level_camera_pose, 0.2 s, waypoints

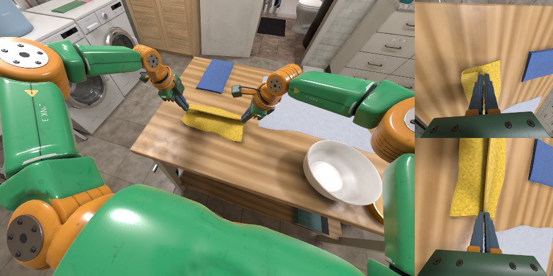R 136 409 336, -13 94 31, 27 -27 93, 2. L -86 410 395, 28 94 19, 26 -27 93, 3. Camera 464, 0 85 52, 100 0 0
R534602334487594531527473593002 L479602349528594519526473593003

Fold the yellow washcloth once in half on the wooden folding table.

R534602334487594531527473592000 L478603348528594519526473593000
